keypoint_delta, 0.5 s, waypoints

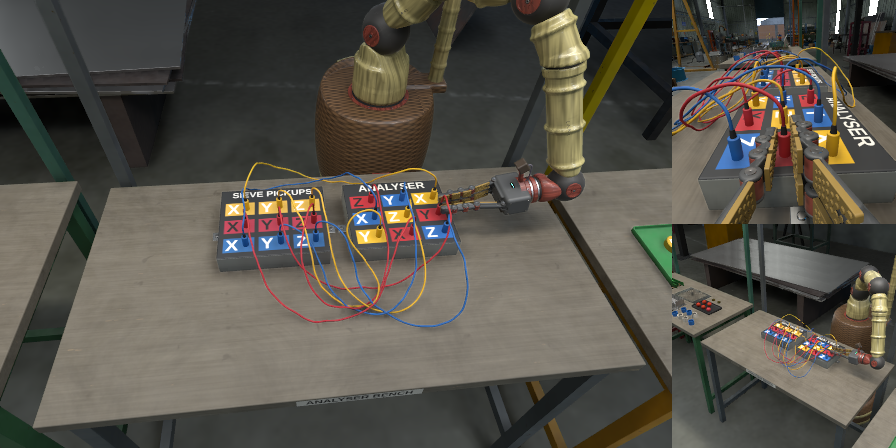R 287 729 714, -98 18 -11, -11 0 99, 13. Base. Camera 809, 2 75 66, 100 -3 0

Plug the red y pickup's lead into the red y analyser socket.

R498505500499502513502502487 B500500500
